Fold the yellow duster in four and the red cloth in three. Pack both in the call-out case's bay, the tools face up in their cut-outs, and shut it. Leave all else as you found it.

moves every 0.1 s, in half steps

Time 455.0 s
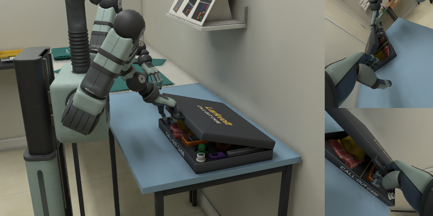C521 R503641580510599502597490522002t513532605i517547606m503547606r490547602e475544530 L486635662509599486446517583052t512493605i518428605m503428605r490428602e447542658

R489544496499500502500
R489546496
R493546496501500503500
R495544497500500504500
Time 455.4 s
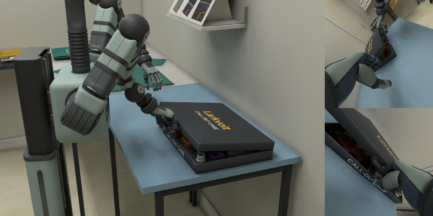C521 R501651579508600502597491522000t513532605i518546605m503544605r490547602e479548539 L486635662510599486446517583052t512493605i518428605m503428605r490428602e447542658

R497538498500500504500m500503500
R499530497500500504500
R501520498m500505501
R503512499499500502500m500506502
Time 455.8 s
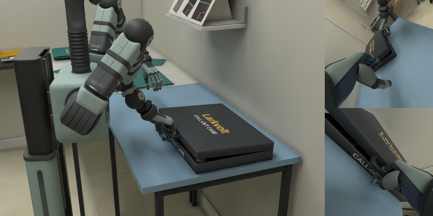C521 R500657578506600501597494522000t513532605i518546605m503543604r490547602e481553544 L486635662510599486446517583052t512493605i518428605m503428605r490428602e447542658

Rm500507502
hold
Rm500507503
Rm500507503
hold
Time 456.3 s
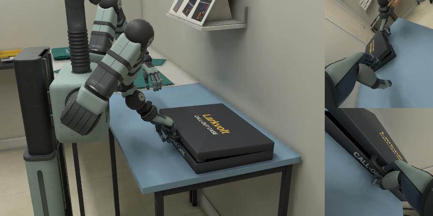C521 R500658578506600501597494522001t513532605i518546605m504546606r490547602e482553545 L486635662509599486446517583052t512493605i518428605m503428605r490428602e447542658

R503496499t500497500i500503500m500509501r500503500
R503492499t500493500i500507500m500513500r500507500
R503486499t500490500i500510500m500518500r500509500
R503480499t500490500i500510500m501519499r500509500e503492479
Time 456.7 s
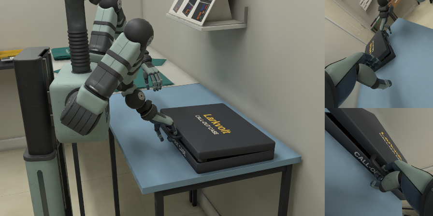C521 R499656578505600501597495522017t513525605i518554605m504555605r490554602e481552544 L486635662510599486446517583052t512493605i518428605m503428605r490428602e447542658

R503478499m501517499
R504478500t500497500i500503500m500514499
R504476500m500510500
R504476500m500507501
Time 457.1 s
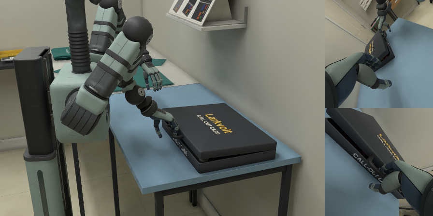C521 R500653578505600501597495522029t513520605i518559606m504565604r489560602e481550540 L486635662509599486446517583052t512493605i518428605m503428605r490428602e447542658

R503476499500500500500m500504501r500499500
R503476499m499502501
R503476499i500498500m499500501r500498500
R501476498m499498501r500496499
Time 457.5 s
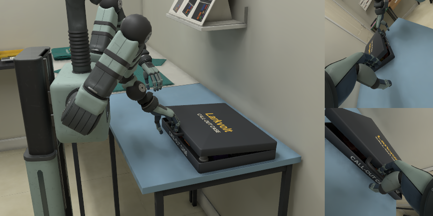C521 R501648579505600501598495522029t513520605i518559606m503565605r489562603e480548536 L487635662509599486446517583052t512493605i518428605m503428605r490428602e447542658

R500478500m500497501
R498478499m500496500r500495499
R498478499i500498499m500495500r500494499
R498480499m500496499r501494498
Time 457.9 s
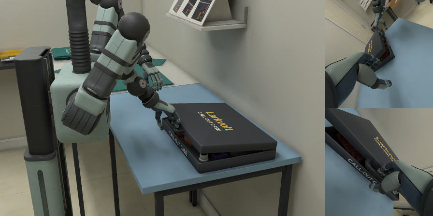C521 R502645579505600501597495522027t513520605i518558605m503561606r489562603e478546533 L487635662509599486446517583052t512493605i518428605m503428605r490428602e447542658

R498484499r501493498
R497488498
R497490498i499499500m500498500r500493498
hold
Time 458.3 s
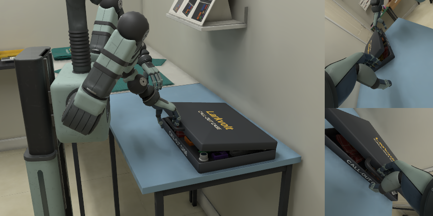C521 R502643579505600501597495522026t513520605i517558605m503559605r489561603e478546531 L487635662509599486446517583052t512493605i518428605m503428605r490428602e447542658

Rr500492497
hold
Rr501492497
R494498499m501499500r501492497
R492502498
R492508498i501499500r501492497
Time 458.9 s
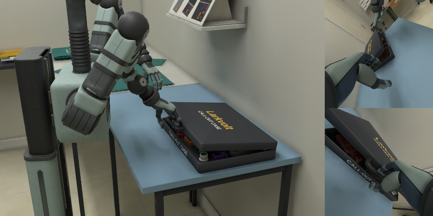C521 R502644579505600501597495522025t513520605i517558605m504558605r490560602e478546531 L487635662509599486446517583052t512493605i518428605m503428605r490428602e447542658

R492514498i501500500
R492518498m499501500r500492498
R493520496i500501500
R496520495r500497500
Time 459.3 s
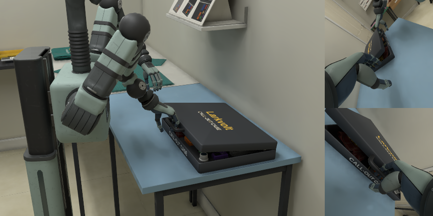C521 R501648579505600501597495522025t513520605i518558605m503559605r490554600e479547535 L486635662509599486446517583052t512493605i518428605m503428605r490428602e447542658

R495520497r500499500
R495518497
R497516498r500501501
R497512498r500502501
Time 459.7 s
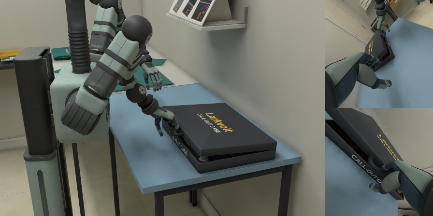C521 R501652579505600501597495522025t513520605i518558605m503559605r490555601e480549539 L486635662509599486446517583052t512493605i518428605m503428605r490428602e447542658

R497508498r500502501
R499504497r500502501
R499502497r500503501
hold
Rm501500500
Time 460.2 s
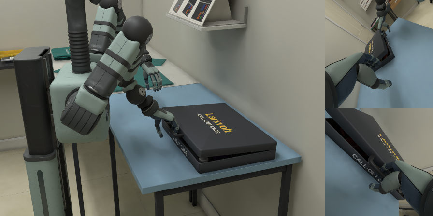C521 R501653579505600501597495522025t513520605i518558605m503558605r490559602e481550540 L486635662509599486446517583052t512493605i518428605m503428605r490428602e447542658

hold
R498498499
R498494499500498500500
R500490500500496500500
R501486498500494500500m500501500
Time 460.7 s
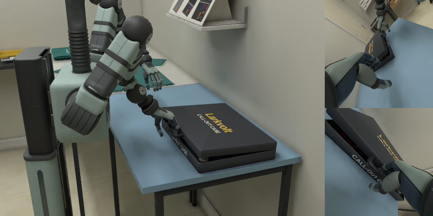C521 R501651579505600501597495523025t513520605i518558605m504558605r490559603e481550539 L486635662509599486446517583052t512493605i518428605m503428605r490428602e447542658

R501484498500494500500
R501484498500492500500
R503484499500492500500
R503484499500494500500r500499499
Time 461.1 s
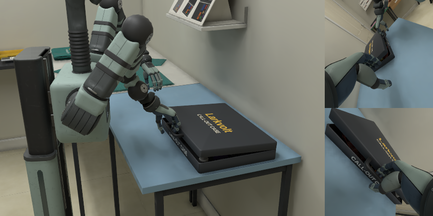C521 R502648579505600501596495529026t513521605i518558605m504559605r490560603e481548533 L486635662509599486446517583052t512493605i518428605m503428605r490428602e447542658

R502484501
R500486500
R503484499
R503484499
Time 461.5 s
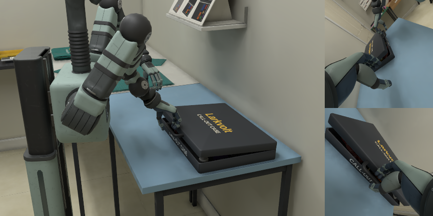C521 R503645579505600501595495530026t513520605i518558605m504559605r490559602e480547530 L486635662509599486446517583052t512493605i518428605m503428605r490428602e447542658

R501484498
R501484498e503500483
R501484498e503500483
R501486498e498496487
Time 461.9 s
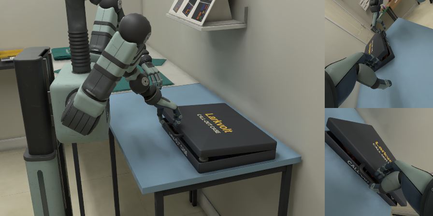C521 R503642579505600501595495530026t513520605i518558605m504559605r490559602e480546527 L486635662509599486446517583052t512493605i518428605m503428605r490428602e447542658

R503486499
R502486501
R504486500
R504488500
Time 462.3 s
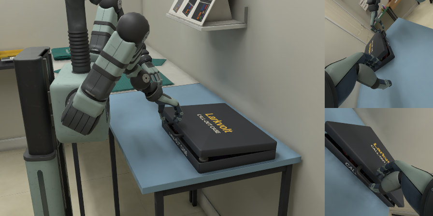C521 R504639580505600501595495529026t513520605i518558605m504559605r490559602e479545524 L486635662509599486446517583052t512493605i518428605m503428605r490428602e447542658

R503492499
R503494499
hold
hold
hold
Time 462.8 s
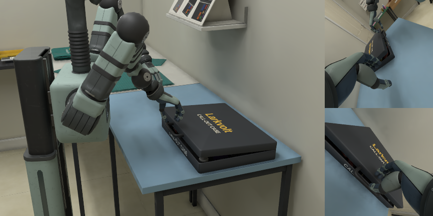C521 R505638580505600501595495529026t513520605i518558605m504559605r490559602e479545524 L486635662509599486446517583052t512493605i518428605m503428605r490428602e447542658

R503498499t500504500i500497500m499496500r500497500
R511496502t500506500i500495500m499495500r500496500
R517496503i500495500m500495500r500496500
R523498504t500505500i500495500m500494500r500496500
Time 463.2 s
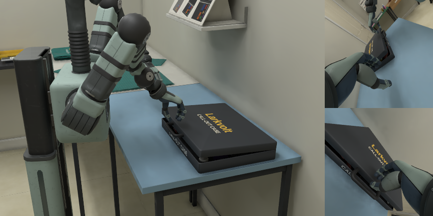C521 R508637581505600501595495530015t513526605i518554605m503554605r490555602e479546523 L486635662509599486446517583052t512493605i518428605m503428605r490428602e447542658

R525498505t500505500i500495500m500495500r500496500
R525500505t500505500i500495500m500494500r500496500
R523504504t500504499i500498499m500498499r500495500
R520508505t501516494i499491497m500495498r500496500
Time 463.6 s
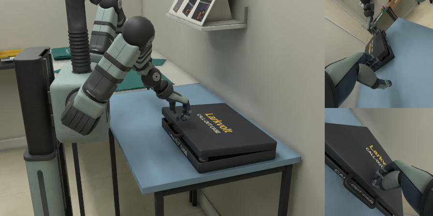C521 R514638583505600501595495529004t513532604i518548605m503548605r490549602e482548523 L486635662509599486446517583052t512493605i518428605m503428605r490428602e447542658

R517510503t500501500i500499500m500499500r500499500
R512512503t501509497i500495499m500497499r500499500
R509510501t501510496i500494498m500497499
R507506500t500496502i500501501m500501501
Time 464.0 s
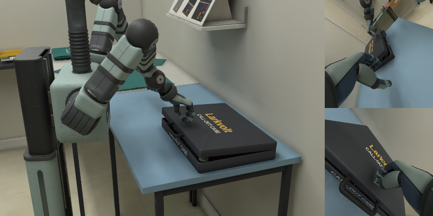C521 R517640584505600501595495530000t513539602i518546605m503545604r490548602e485550524 L486635662509599486446517583052t512493605i518428605m503428605r490428602e447542658

Rt500493502m500502501
hold
hold
R497502498
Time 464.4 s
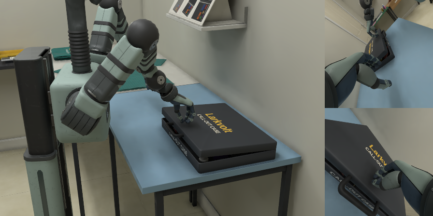C521 R517641584505600501595495530003t513532604i518547606m503547605r490548602e485550525 L486635662509599486446517583052t512493605i518428605m503428605r490428602e447542658

R497504498
R498506499
R498508499
R497508498
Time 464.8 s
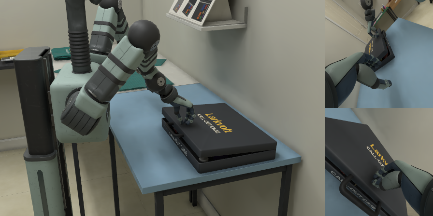C521 R517643584505600501595495529003t513531604i518547606m503547605r490548602e486551525 L486635662509599486446517583052t512493605i518428605m503428605r490428602e447542658

R498508496
R499510497
R497510498
R497510498
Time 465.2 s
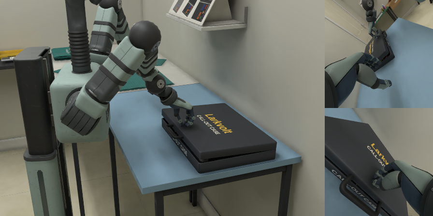C521 R517645584505600501595495530003t513532604i518547606m503547605r490548602e487552526 L486635662509599486446517583052t512493605i518428605m503428605r490428602e447542658

R498510499
R499512497
R499514497
R499516497
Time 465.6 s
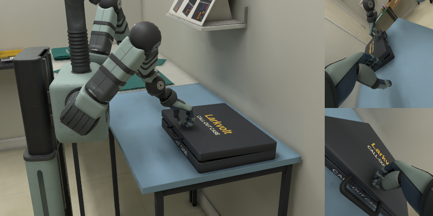C521 R517646584505600501595494530003t512532604i518547606m503547605r490548602e487552527 L486635662510599486446517583052t512493605i518428605m503428605r490428602e447542658

R499516497t500500501
R499516497t501500501
R499518497
hold
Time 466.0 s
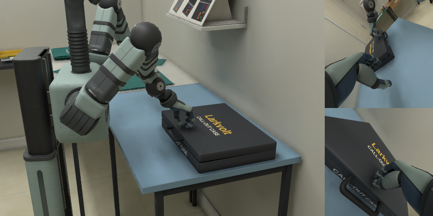C521 R517647584505600501595495529002t512532605i518547606m503547605r490548602e488553527 L486635662510599486446517583052t512493605i518428605m503428605r490428602e447543658

hold
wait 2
R499512497
R499514497t501499500
hold
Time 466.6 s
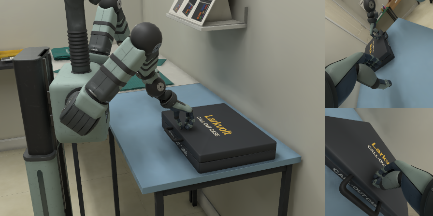C521 R517647584505600501595495529003t512532605i518547606m503547605r490548602e488553528 L486635662510599486446517583052t512493605i518428605m503428605r490428602e447543658

R499516497
R499516497
R499516497
R499516497
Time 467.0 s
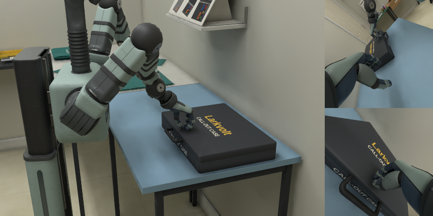C521 R517648584505600502595494529003t512531604i518547606m503547605r490548602e488553528 L486635662510599486446517583052t512493605i518428605m503428605r490428602e447543658

Rt502500501
hold
hold
Rt502500500
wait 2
R499516497
hold
R499518497
R499520497
hold
R501522498
R501522498
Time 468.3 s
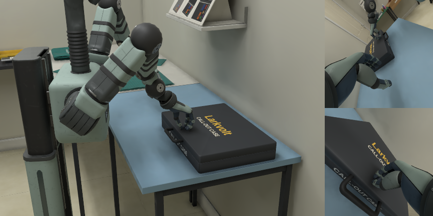C521 R517648584505600502595494530003t512532604i518547606m503547605r490548602e488553528 L486635662510599486446517583052t512493605i518428605m503428605r490428602e447543659

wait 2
R501518498
R500512496t503500501
R500502496
R499494497
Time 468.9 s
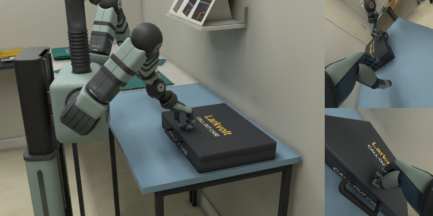C521 R517648583505600501595495529003t514532605i518547606m503547605r490548602e488553528 L487635662509599486446517583052t512493605i518428605m503428605r490428602e447543659

R497484498
R495476497t500500499e497492486
R495474497t498500499e496492484
R498476496
